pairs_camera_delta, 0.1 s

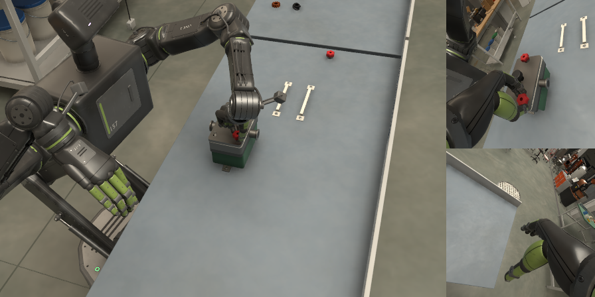R -228 86 966, 6 69 72, 88 31 -37, 96, tips 15 -12 123, 21 106 124, 4 106 125, -13 107 122, -28 104 102. L 44 -43 1368, 8 68 73, 34 67 -66, 22, tips 14 -29 124, 24 -64 126, 6 -67 125, -10 -43 56, -22 -42 51. Base. Camera 1092, -7 -69 -72

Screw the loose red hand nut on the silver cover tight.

R: position x=+0 y=+0 z=+0 thumb thumb_x=+0 thumb_y=+0 thumb_z=+0 | L: position x=+0 y=+0 z=-1 rotation rx=-0.1 ry=-0.4 rz=-0.4 grip=-15 thumb thumb_x=+2 thumb_y=-24 thumb_z=-9 index index_x=-2 index_y=+13 index_z=-5 middle middle_x=+0 middle_y=+12 middle_z=-5 ring ring_x=+0 ring_y=+0 ring_z=+0 little little_x=+0 little_y=+0 little_z=+0 | base forward=+0 left=+0 turn_left=+0.0
